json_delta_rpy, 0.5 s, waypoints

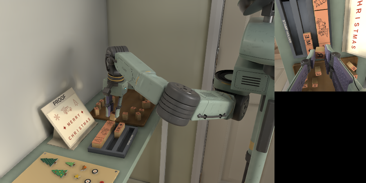R 656 116 99, 11 0 -99, 99 4 11, 21. Base. Camera 170 936 633, 38 -82 -42, -91 -42 0

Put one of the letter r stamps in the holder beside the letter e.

{"arm": {"position": {"x": -41.9, "y": 62.1, "z": -16.3}, "rotation": {"roll": 0.5, "pitch": -3.8, "yaw": 7.5}, "grip": 0.00}, "base": {"forward": 0.1, "left": -0.1, "turn_left": 0.0}}
